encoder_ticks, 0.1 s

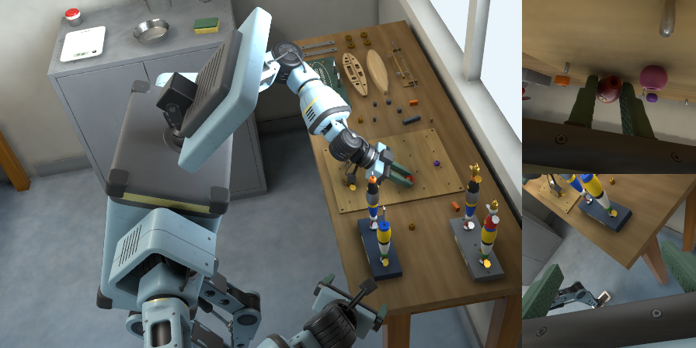R joints 63 86 -36 123 125 -54 -27, 418 -277 1071, 27 75 -60, 83 -50 -26, 110. L joints 104 49 -111 108 13 -46 -91, 603 212 885, 80 -17 -58, 22 98 2, 26. Torso joints 445. Base. Camera 392 -972 2126, -12 71 -70, 99 1 -15
2766,3032,1633,3443,3474,1436,1740,110,3232,2603,784,3280,2193,1527,1008,26,445,0,0,2048

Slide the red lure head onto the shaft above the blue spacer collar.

2766,3032,1633,3443,3474,1436,1740,110,3232,2603,784,3280,2193,1527,1007,21,445,0,0,2048
